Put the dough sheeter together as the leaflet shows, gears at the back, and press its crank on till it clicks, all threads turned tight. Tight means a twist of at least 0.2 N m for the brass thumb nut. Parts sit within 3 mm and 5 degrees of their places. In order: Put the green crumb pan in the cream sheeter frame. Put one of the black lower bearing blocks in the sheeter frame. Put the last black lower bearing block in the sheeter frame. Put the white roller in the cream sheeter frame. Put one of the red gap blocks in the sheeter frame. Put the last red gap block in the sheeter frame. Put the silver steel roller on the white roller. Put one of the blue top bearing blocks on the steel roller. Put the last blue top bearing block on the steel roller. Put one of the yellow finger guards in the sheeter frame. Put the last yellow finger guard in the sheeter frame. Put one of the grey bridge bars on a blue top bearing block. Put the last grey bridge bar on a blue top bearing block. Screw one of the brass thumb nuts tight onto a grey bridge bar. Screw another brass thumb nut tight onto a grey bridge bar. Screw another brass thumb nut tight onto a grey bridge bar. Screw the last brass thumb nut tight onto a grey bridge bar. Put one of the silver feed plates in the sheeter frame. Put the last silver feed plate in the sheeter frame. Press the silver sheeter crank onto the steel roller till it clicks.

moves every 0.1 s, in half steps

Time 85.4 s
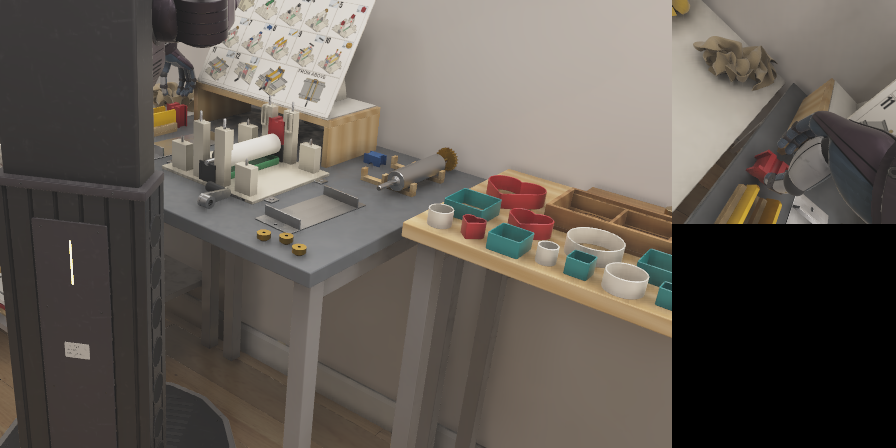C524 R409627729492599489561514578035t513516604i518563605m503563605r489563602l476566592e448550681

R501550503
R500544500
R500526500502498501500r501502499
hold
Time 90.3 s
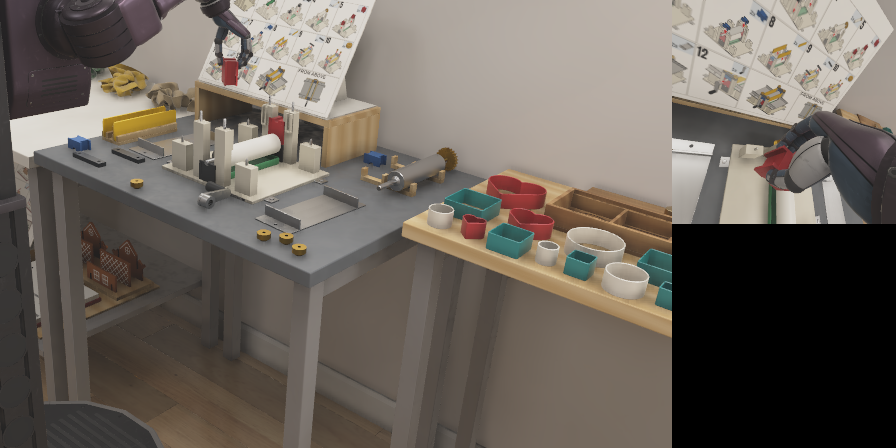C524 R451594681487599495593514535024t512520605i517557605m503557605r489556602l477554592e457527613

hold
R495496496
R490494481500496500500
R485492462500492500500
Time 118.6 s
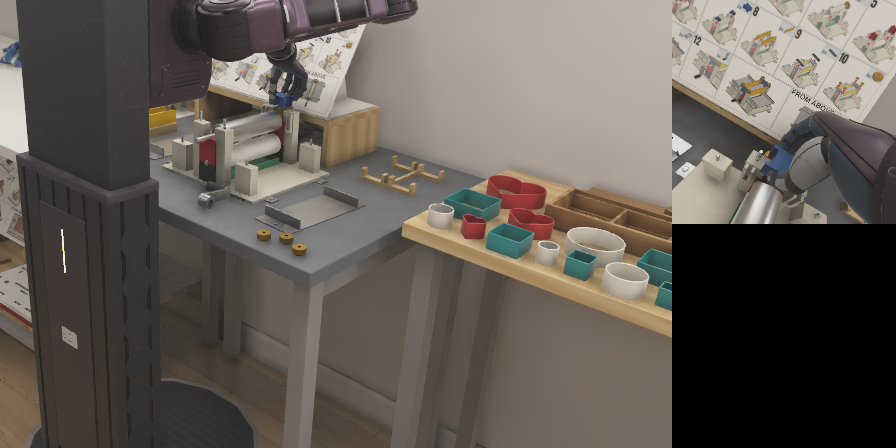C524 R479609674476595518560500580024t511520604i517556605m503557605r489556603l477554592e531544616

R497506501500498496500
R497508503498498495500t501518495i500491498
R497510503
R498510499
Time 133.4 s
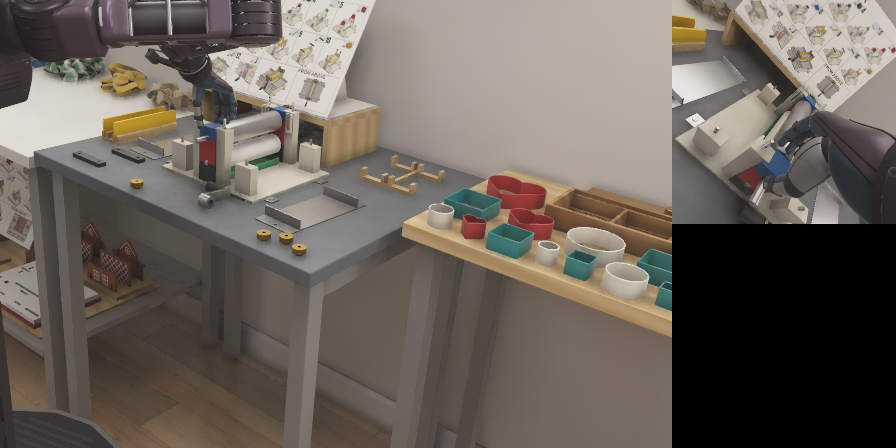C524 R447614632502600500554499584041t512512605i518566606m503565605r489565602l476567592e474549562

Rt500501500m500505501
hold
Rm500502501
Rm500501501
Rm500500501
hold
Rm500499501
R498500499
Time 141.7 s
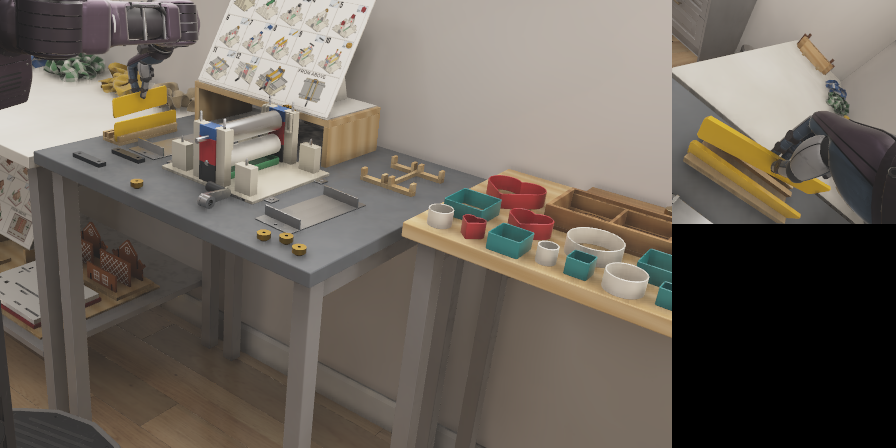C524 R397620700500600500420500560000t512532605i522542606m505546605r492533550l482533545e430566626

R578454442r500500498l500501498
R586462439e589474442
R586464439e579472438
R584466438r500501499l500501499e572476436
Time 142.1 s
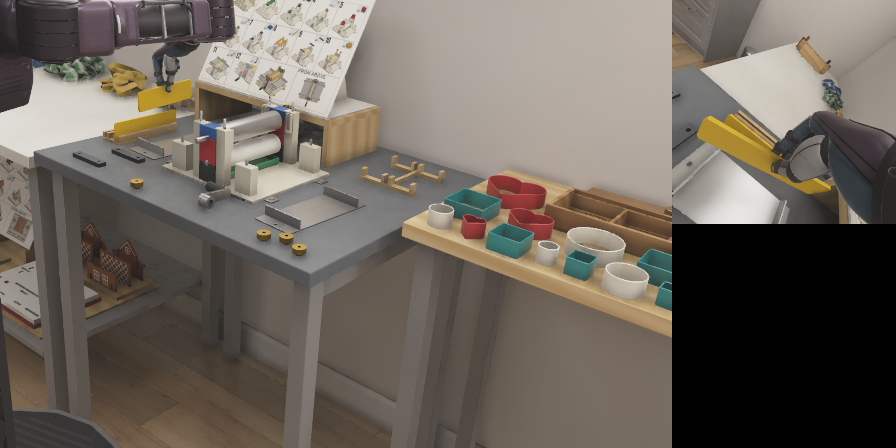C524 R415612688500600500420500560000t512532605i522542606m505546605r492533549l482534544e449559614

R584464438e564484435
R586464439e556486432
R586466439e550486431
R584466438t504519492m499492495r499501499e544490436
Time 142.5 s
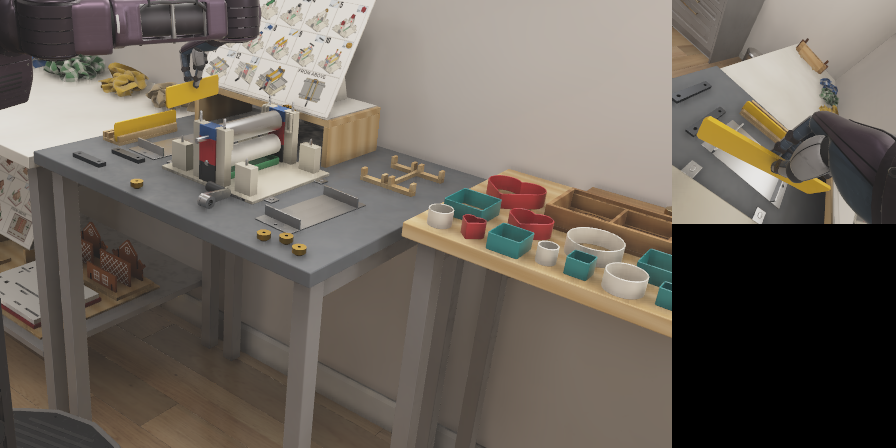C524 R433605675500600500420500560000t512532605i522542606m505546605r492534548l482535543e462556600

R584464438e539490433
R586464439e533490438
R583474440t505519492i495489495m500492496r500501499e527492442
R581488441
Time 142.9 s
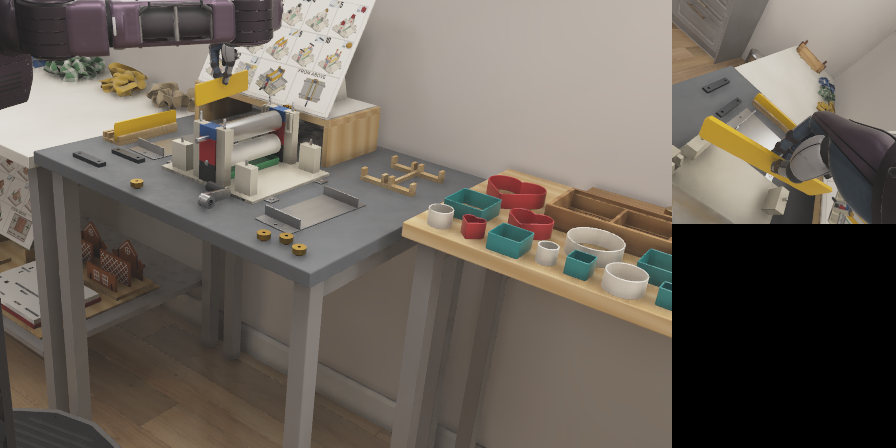C524 R451599662500600500420500560000t512532605i520543606m505545605r491535547l482535543e469554586

R562508455
R533528476
R509530493
hold
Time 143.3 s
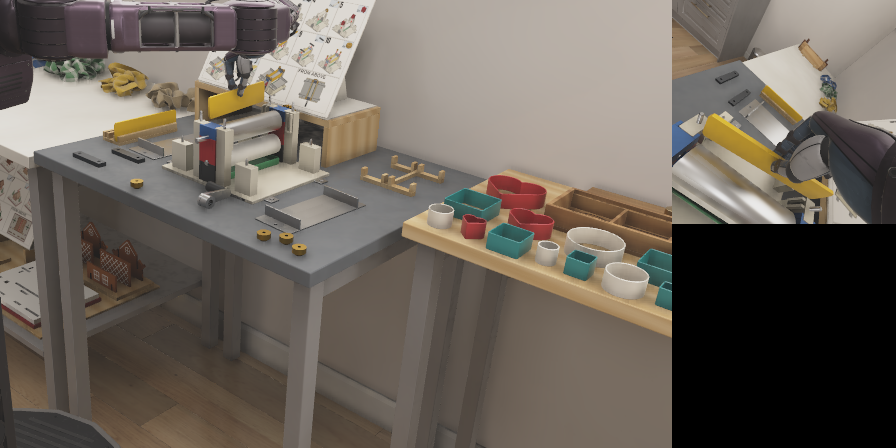C524 R458604658499600499420500560000t512532604i519543606m505545605r492536547l482535543e471556581

R498502499
hold
hold
R497498497500512504500
R497498497501522509500
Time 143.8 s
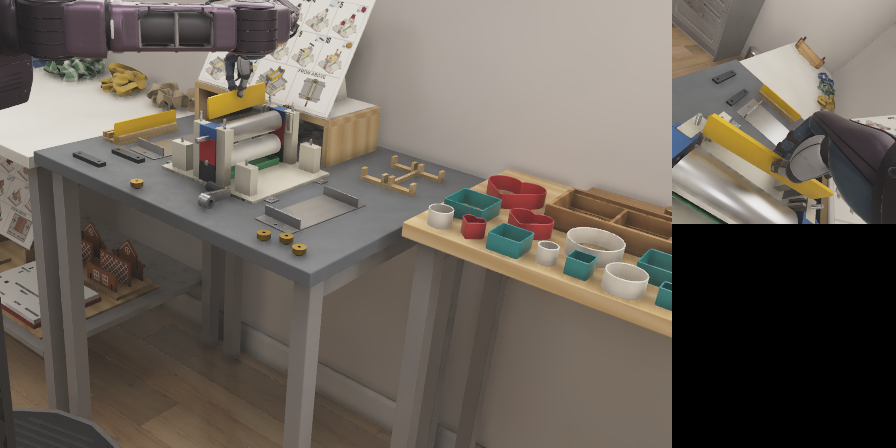C524 R458604658497600500423498564000t512532604i519543606m505545605r492536547l482535543e471556580

R497496497501516509500
hold
hold
hold
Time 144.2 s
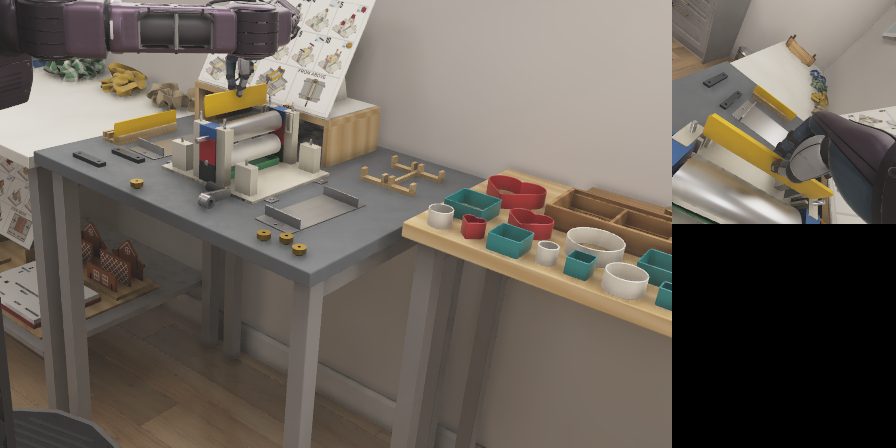C524 R458604658494600500426496568000t512532604i519543606m505545605r492536547l482535543e472557578

R498502499
R498506499501502498500
R496510499
R496510499
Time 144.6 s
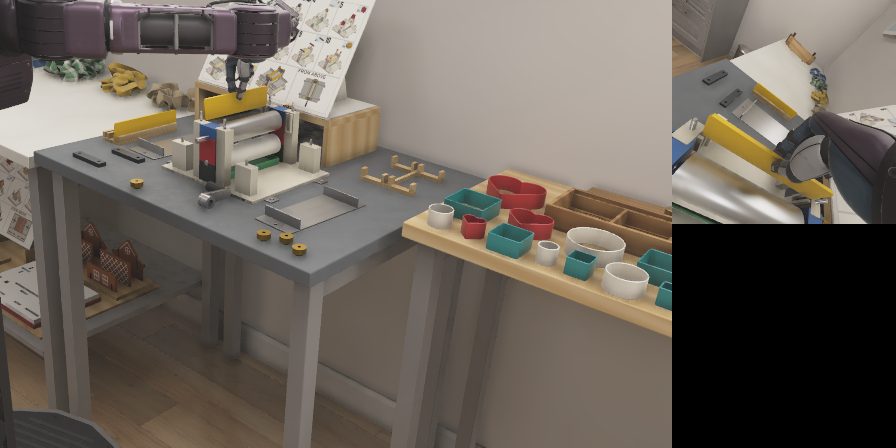C524 R458606658495600500427496568000t512532604i519543606m505545605r492536547l482535543e472557578

R496510499
R498508499
R498506499
Rt504518493m500493496
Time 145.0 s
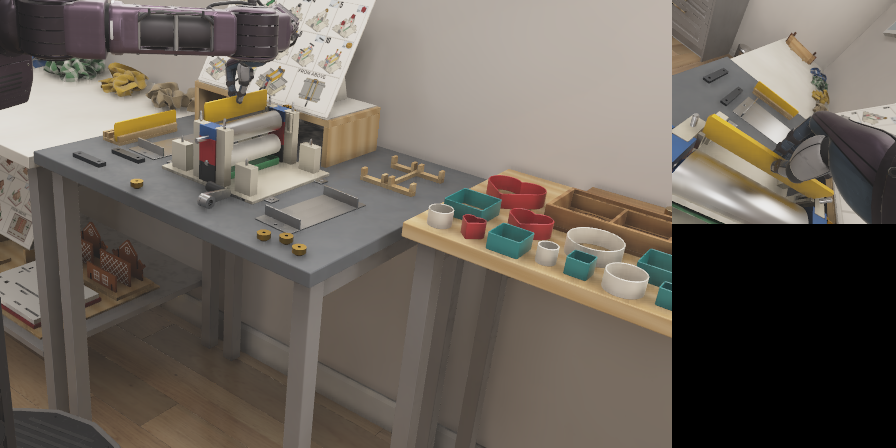C524 R458608658495600500427496568000t512532604i519543606m505545605r492536547l482535543e472558578

R496500499
hold
hold
R498516499
R498532499
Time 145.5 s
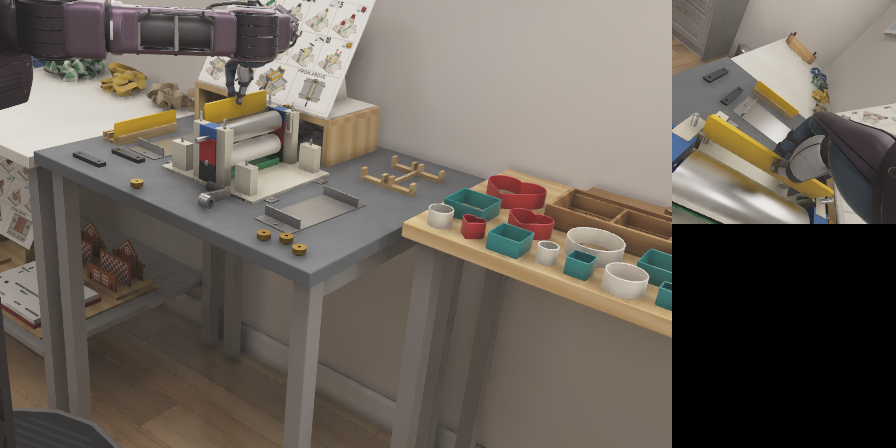C524 R458609658495600500427496568000t512532605i519543606m506545605r492536547l482535543e472559578

R498534499
R498528499
R498516499
hold
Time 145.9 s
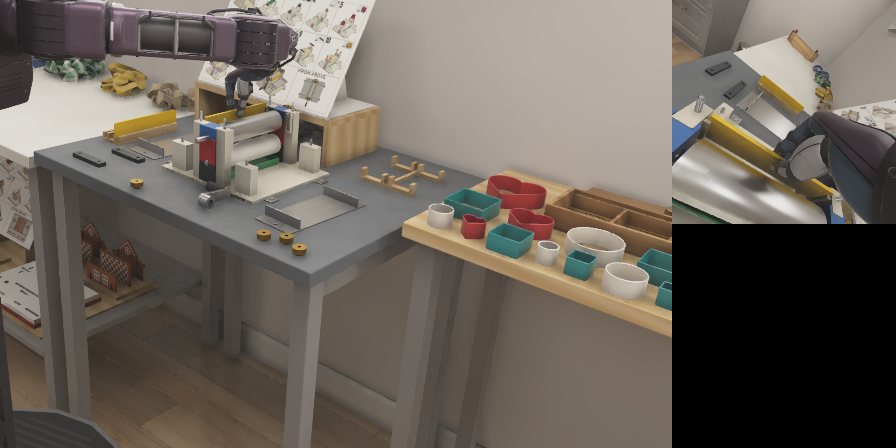C524 R458615658495600500427496568000t512532604i519544606m506545605r492536547l482535543e472562579

hold
Rt503514495i498490496m499495497
Rt501505499i500497499m500498499
Rt500499500i500501500m500501500
Rt500497500i499503500m500503500
Rt500495500i500506501m500505500
Rt500493499i500509499m500508500r500500503l500500501
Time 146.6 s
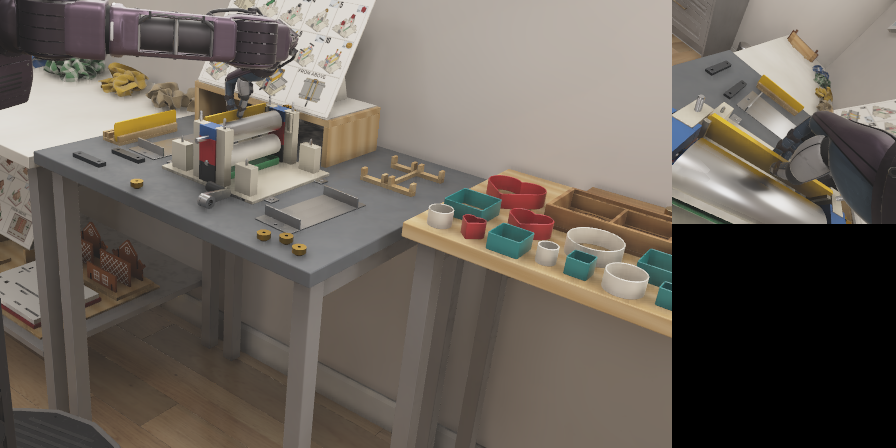C524 R458615658495600500427496568006t512529605i519547606m506549605r492536547l482535543e472562579

Rt500496499i500508499m500505500r500499503l500498505
R496498499t501498500i500504499r500498506l500499504
Rr500499504l500499502
Rr500500503l500500501
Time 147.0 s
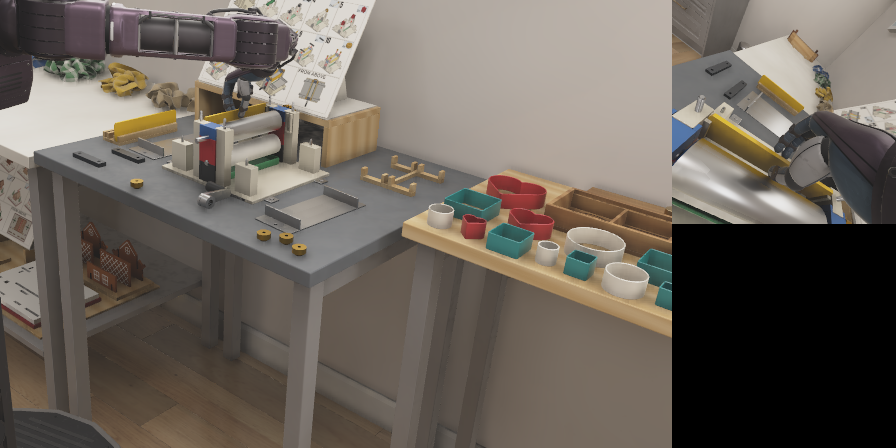C524 R458615658495600500427496568016t513525604i519554605m506554605r492534552l482533547e472562579

Rt500501500r500500503l500500501
Rr500500502
Rl501500501
Rr500500501l501500501
R498488499l500500501e501486503
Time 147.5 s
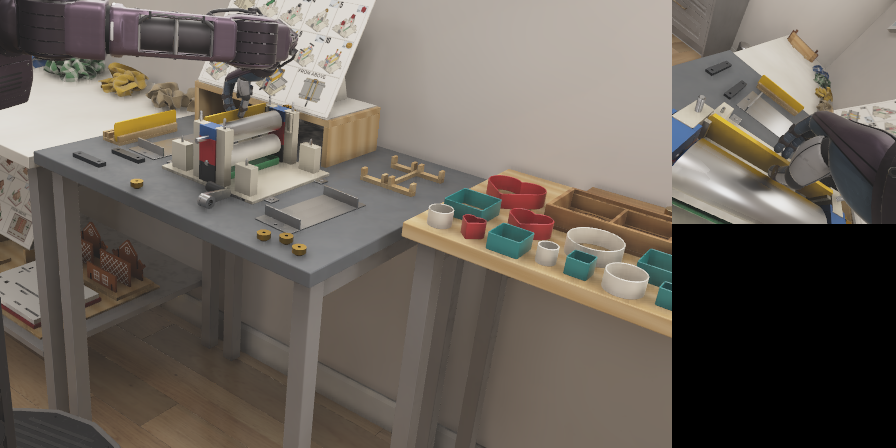C524 R458615658495600500427496568016t513525604i520554605m506554605r492534555l482533548e472562579

R498468499l500500501e501480503
R492446503499498497500l500500501
R484430509
R461440524500498500500
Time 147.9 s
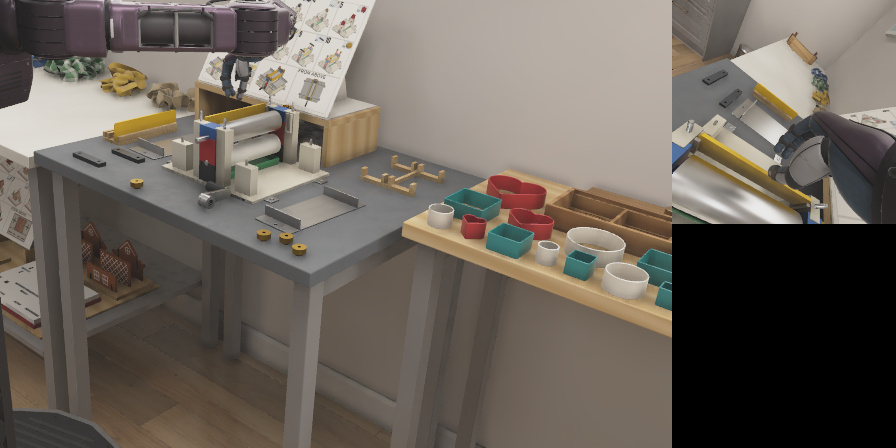C524 R456604659496600500426497568016t513526604i520554605m506554605r492534555l482533549e472557579

R432474542500496500500
R411506558499496497500
R405522564499496497500e468500571
R405526564501496498500e465502570
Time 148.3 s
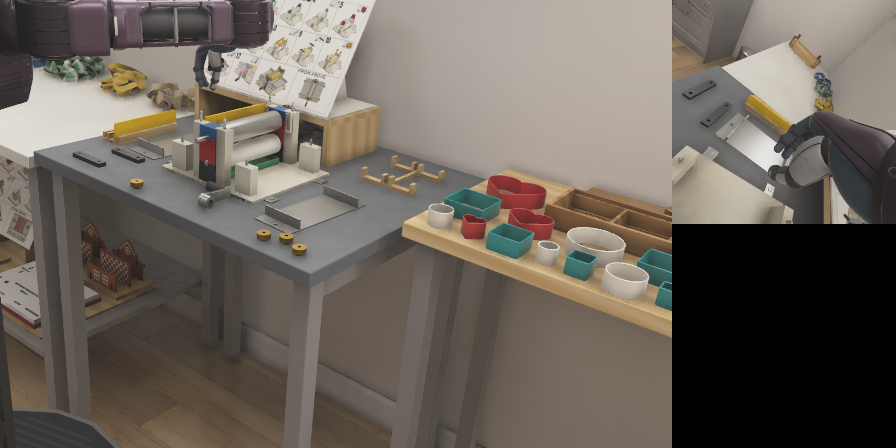C524 R438605671497600499424499565016t513526604i520554605m506554605r492534555l482533549e467556591

R405526562501494498500e457504573
R403526561501494498500
R405528562501496496500
R407528563501496496500
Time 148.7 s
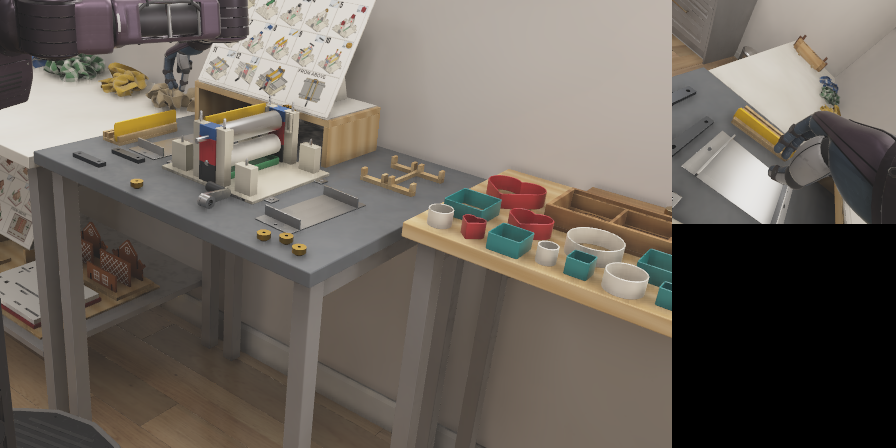C524 R419611684499600499422500562016t513526604i520554605m506554605r492534555l482533549e456557607

R405528562503496499500e430518571
R409534559501496498500e421518566
R417546554501496496500e419530559
R437552540e431536546
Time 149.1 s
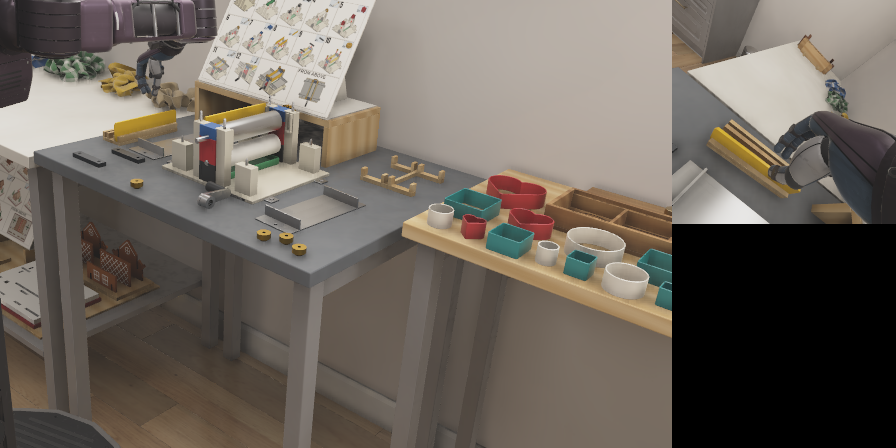C524 R401620696500600499420501560016t513526604i520554605m506554605r492534555l482533549e440562621

R466554521503498499500
R489536506
R498520499
hold
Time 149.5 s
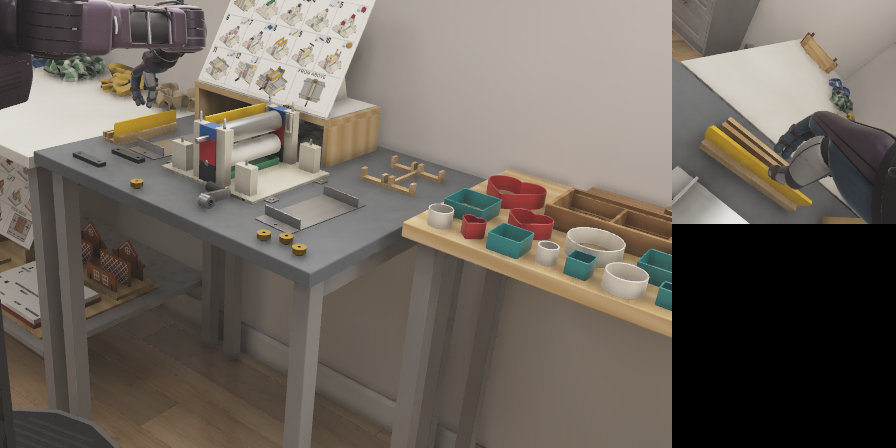C524 R398626698501600500419501559016t513526604i520554605m506554605r492534555l482533549e434568624

hold
hold
R501520498
R501540498500498500500
R500546500
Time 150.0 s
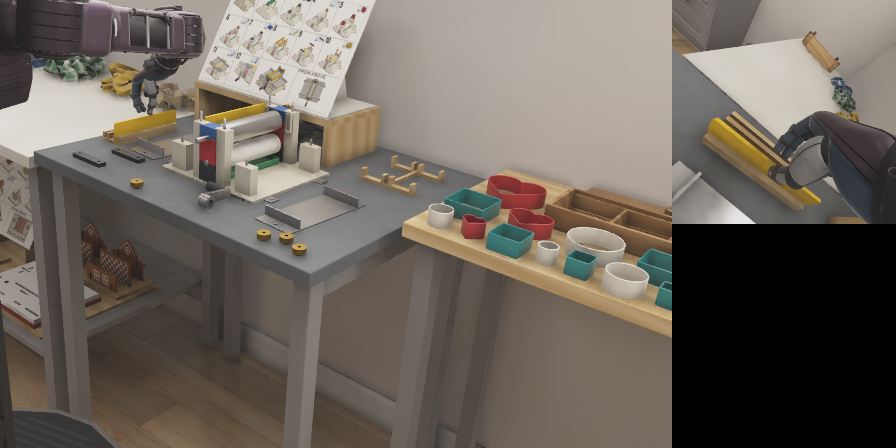C524 R399631698500600499419501558016t513526604i520554605m506554605r492534555l482533549e433571624

R498540499
R499524497
hold
hold
hold
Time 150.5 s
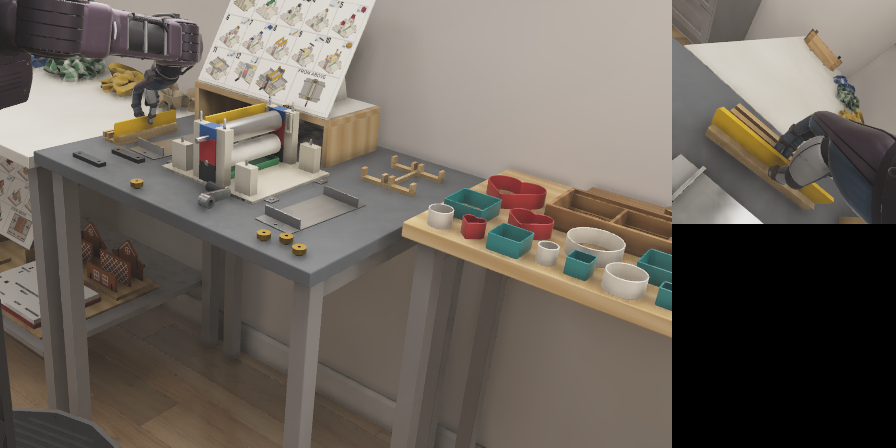C524 R399636698500600500419501558016t513526604i520554605m506554605r492534555l482533549e431574624

Rt500505500i500495500m500496500
hold
Ri500494500m500496501
Rt500505500i500494500m500496501
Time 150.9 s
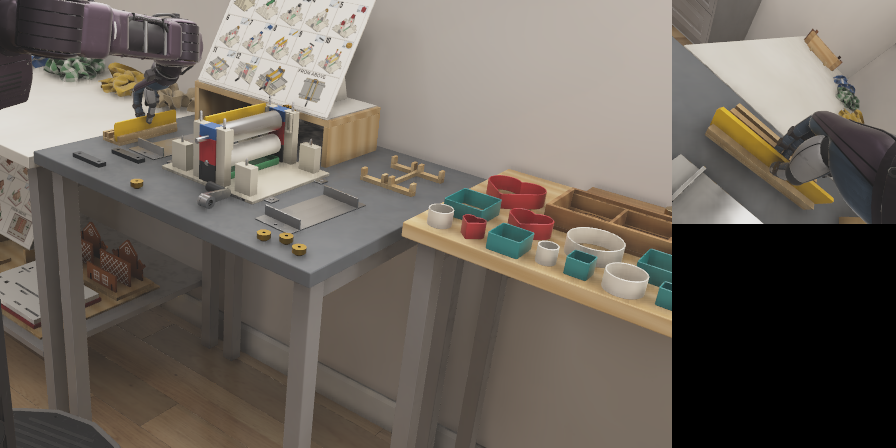C524 R399636698500600500419501558006t513530604i520548606m506550605r492534555l482533549e431574624

Rt500504500i500494500m500495500
Rt500504500i500494500m500494500
Rt500502499i500497499m500498499
Rt501509497i499495498m499497498r500500499
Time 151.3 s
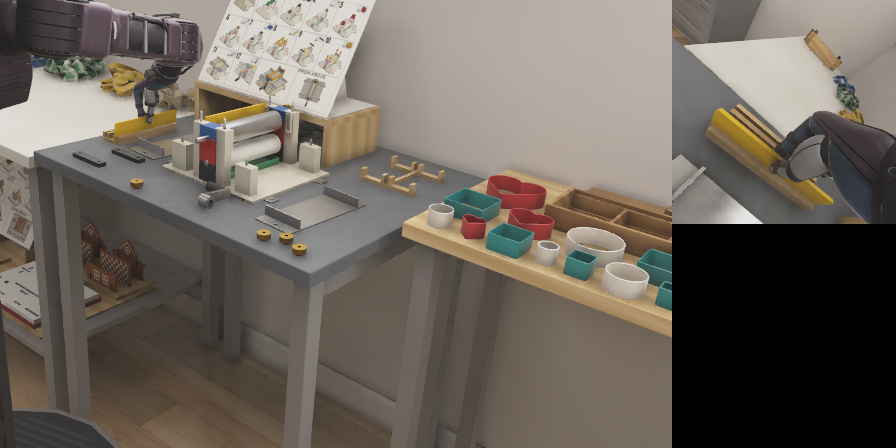C524 R399636698500600500419501558002t513530605i520544606m506546606r492534555l482533549e431574624

Rt502516493i498493496m499495496r500500497l500500498
Rt502521491i498493496m499493496l501500498
R498496499i498492496
R498480499t502519493i498490496m500492497r500500498l501501498
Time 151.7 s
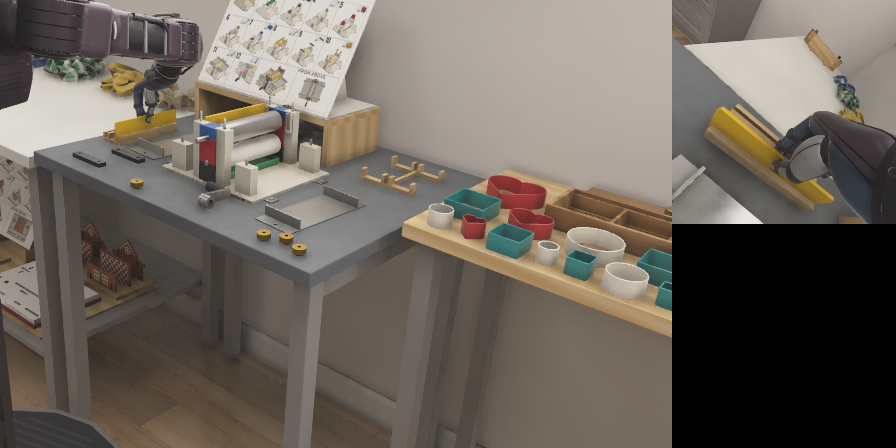C524 R399635698500600499419501558000t513533604i520545606m505546605r492534552l482533548e431574624

R499458497t502518493i497489496m500491496r500500498l500500498
R510434491r500500498e531454493
R527420480r500500498l500500498e548444482
R551426462e568448464
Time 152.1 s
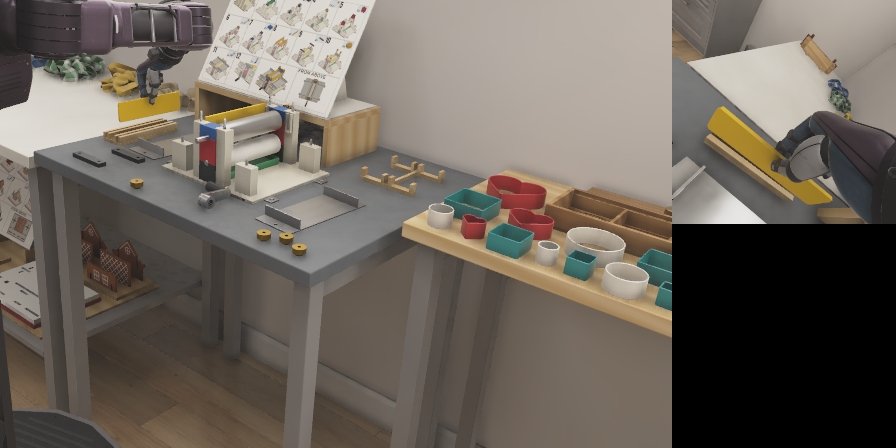C524 R403622696501600500419501559000t513533604i519545606m506545605r492534550l482534545e438566622

R570444446r500500498l500501498
R582454437
R586458437
R584460438r500501499l500501499e563478432
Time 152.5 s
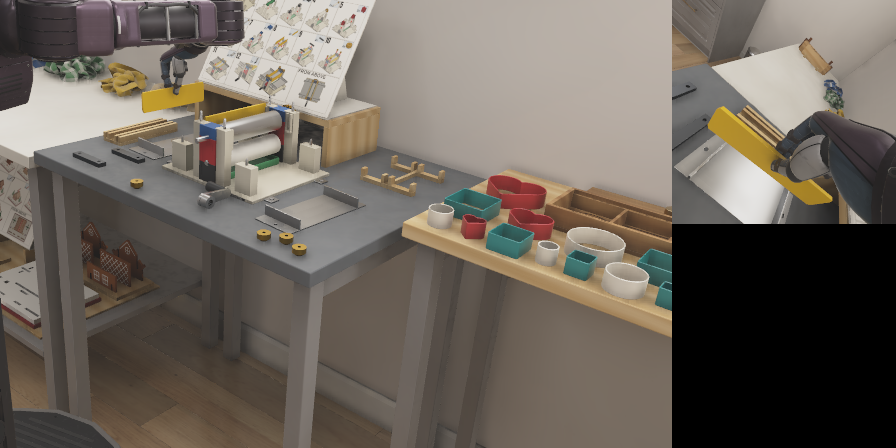C524 R421612683501600500419500559000t513533604i519545606m506545605r492534548l482534544e454559610

R584462438498502499500e556478432
R584462438e548480431
R584460438e542484435
R584460438r499501499e537488431
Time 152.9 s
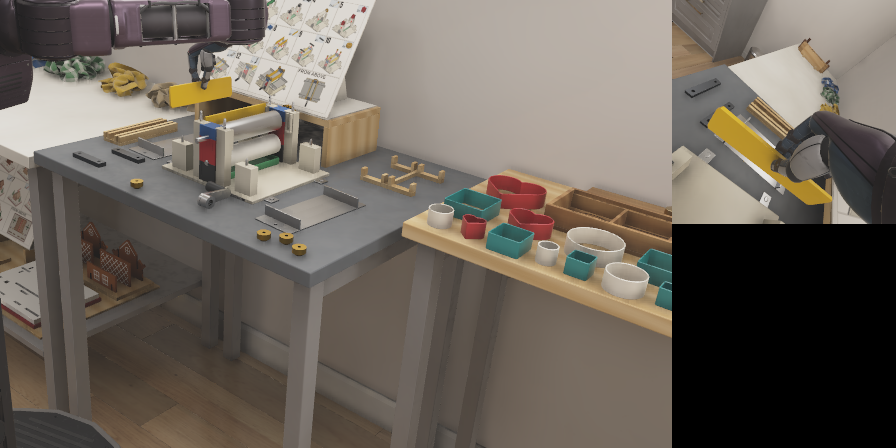C524 R438604670501600500420501560000t513533604i519545606m506545605r492535548l482535543e465555595

R584458438e531488435
R585460436e527488435
R584460438e522490444
R586462439e518494449
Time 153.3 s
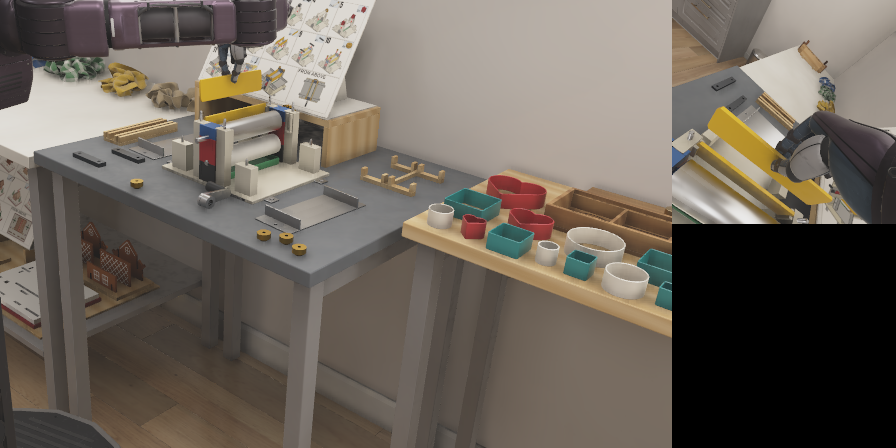C524 R457596657501600500420501559000t513533604i519545606m506545605r491536547l482535543e471553582

R586472439e514496452
R575504445e510504457
R560538455500502500500
R536552473
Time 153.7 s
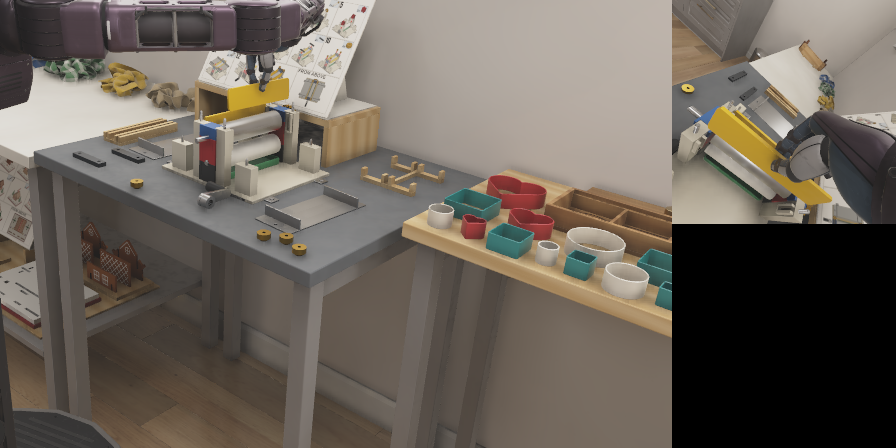C524 R470598648500600500420500560000t513533604i519545606m506545605r491536547l482535543e473554573

R513546488
R501526498
hold
hold
hold
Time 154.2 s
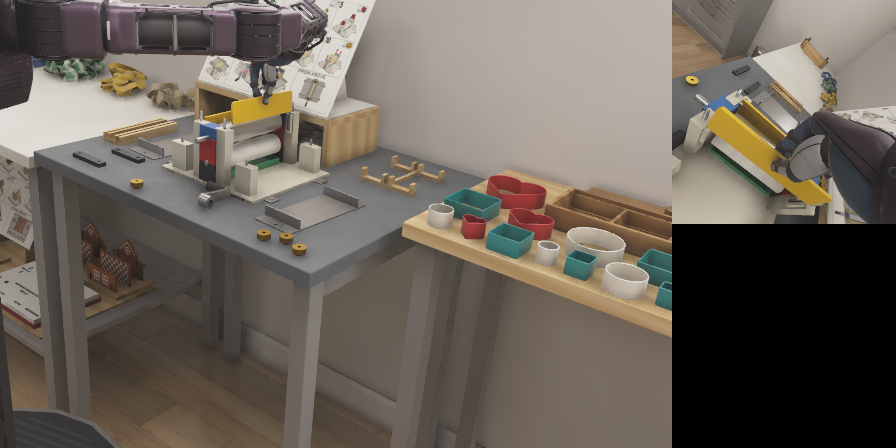C524 R473604646500600500420500560000t513533604i519545606m506545605r491536547l482535543e473557572

R496500499502500501500
R494504498507502505500
R497506497510504506500
R497506497509502505500i499490496m498490495r500501500
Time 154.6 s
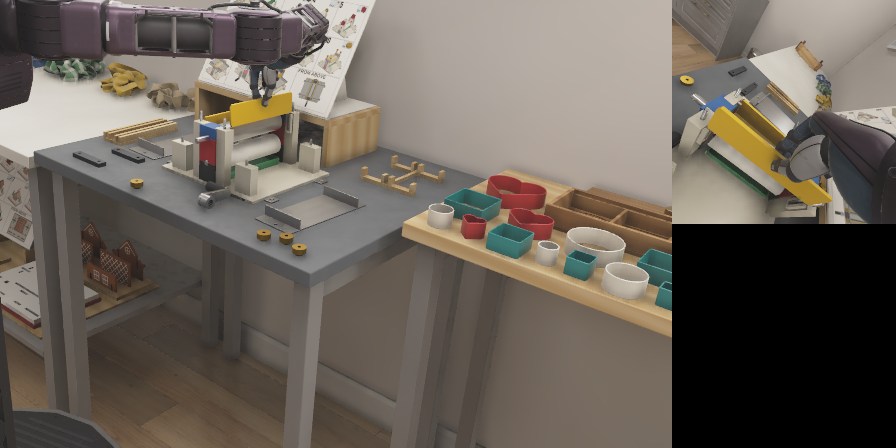C524 R472605646497600505421495561000t513533604i519545606m506545605r491536547l482535543e474558570

R496506499505502504500
R496508499
R498508499
R498508499
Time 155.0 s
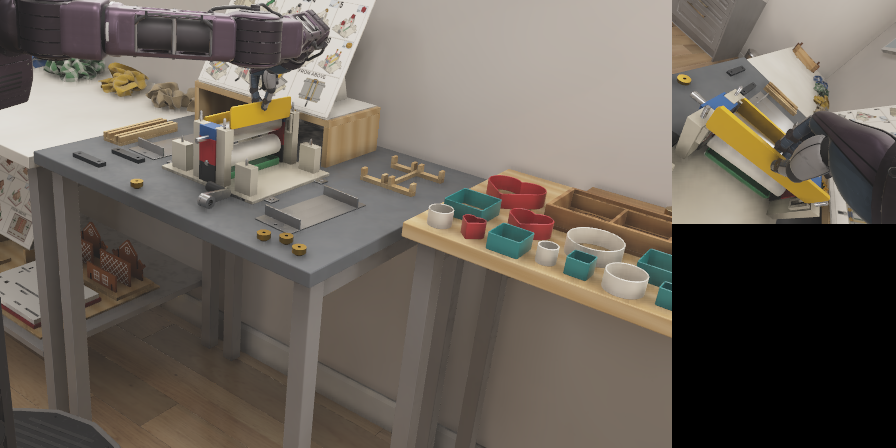C524 R472607646496600506422493562000t513533604i521545606m506545605r491536547l482535543e474559569

R496506499
hold
R498500499
hold
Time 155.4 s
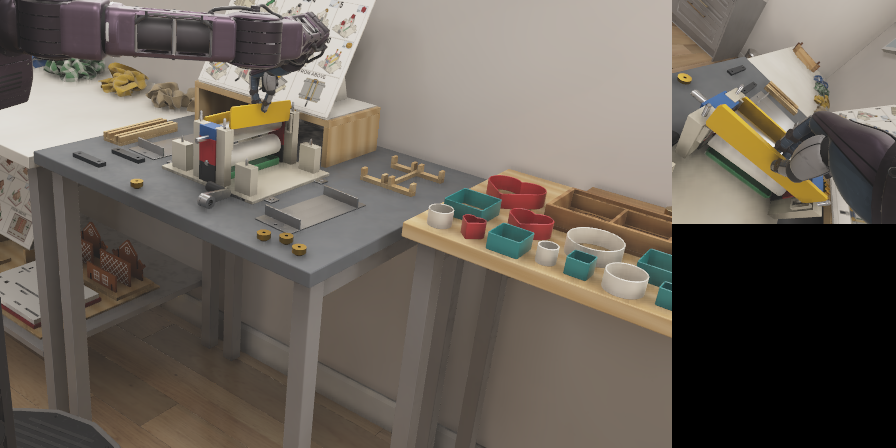C524 R472608646496600506422493562000t513533604i521544606m506545605r491536547l482535543e474559569

hold
R496492499
R496486499
R498484499
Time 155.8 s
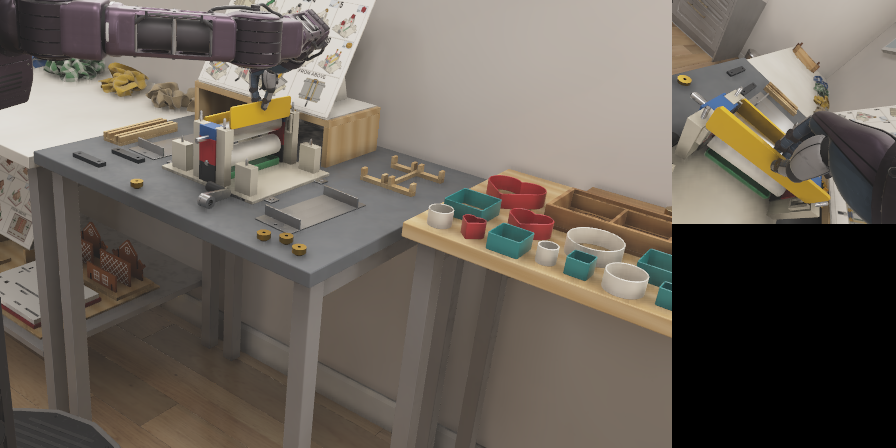C524 R472606646496600506422493562000t513533604i521544606m506545605r491536547l482535543e474559569

R498484499
Rt503518492
hold
hold
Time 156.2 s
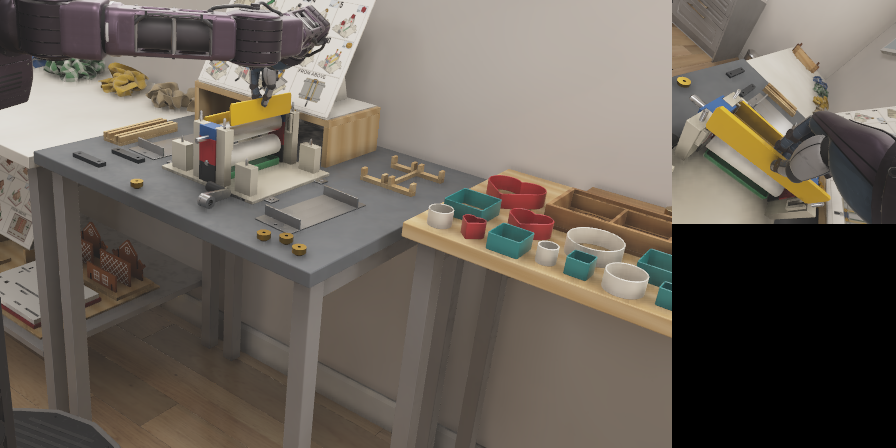C524 R472605646496600506422493562000t513532604i521544606m506545605r491536547l482535543e474558569

hold
R497502501505502498500
R496504500508504497500
R496506499505504498500
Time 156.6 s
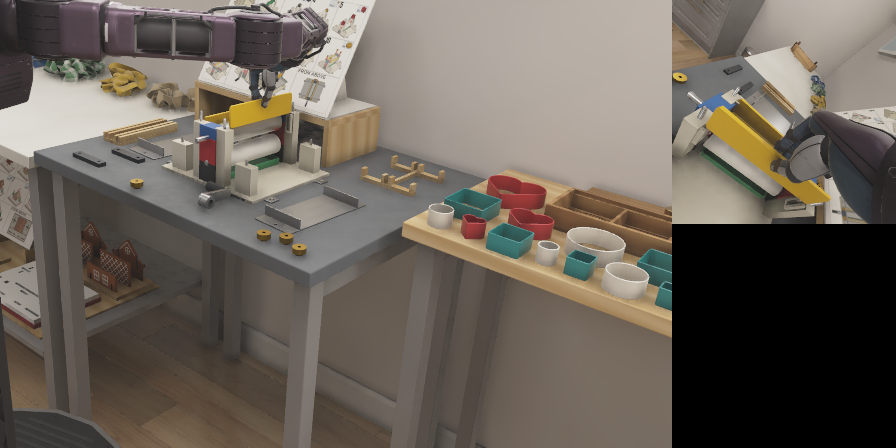C524 R472606646497600509423492563000t513532604i521544606m506545605r491536547l482535543e474559567

R496508499
R498510499
R497510501
hold
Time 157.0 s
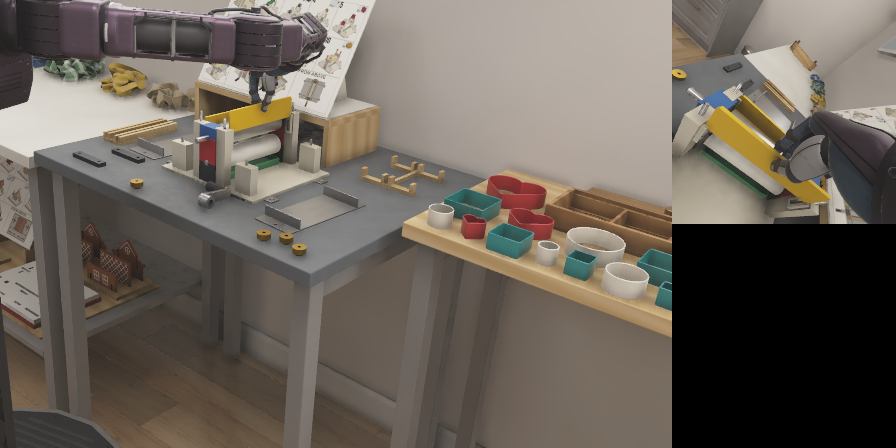C524 R472608647497600509423492563000t513532604i521544606m506545605r491536547l482535543e474559567

R498500499
hold
hold
hold
R498516499
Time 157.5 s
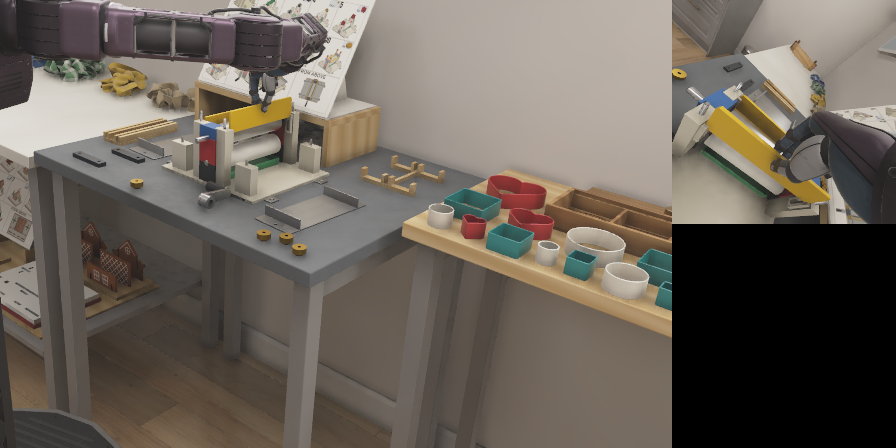C524 R472608646497600509423492563000t513532604i521544606m506545605r491536547l482535543e474560567

R496532499
R496536499
R498528499
R498516499
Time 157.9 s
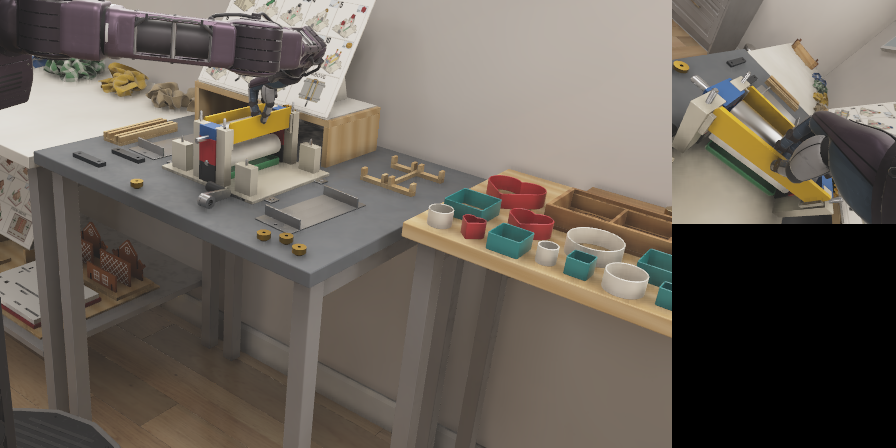C524 R472615646497600509423492563000t513532604i521544606m506545605r491536547l482535543e474562567

Rt503518493i496490496
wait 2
Rt502509497i499495498m499495497
Rt501500500i501500500m500499500
Rt500498500i501502500m500502500
Rt500496500i501505500m500504500
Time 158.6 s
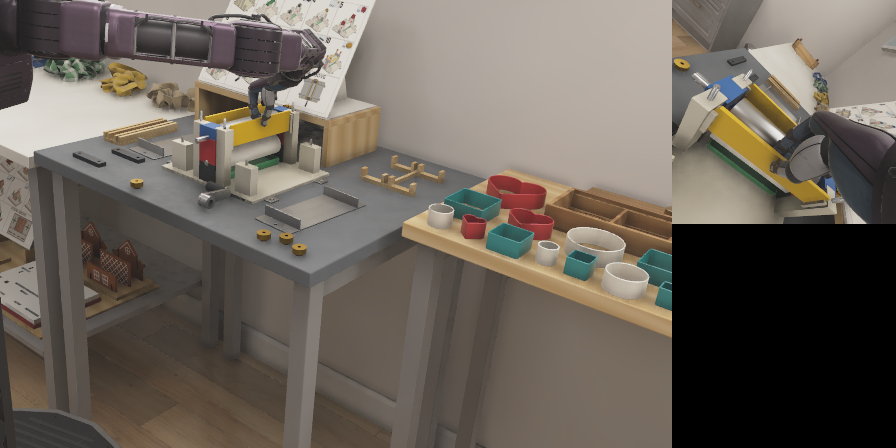C524 R472616646497600509423492563003t513531605i521546606m506546606r491536547l482535543e474562568

Rt500493499i500510500m500508499r500500501l500500501
Rt500494500i499508500r500498505l500498504
Rt500497500i499504499m500504500r500499503l500499503
Rr500498505l501498504
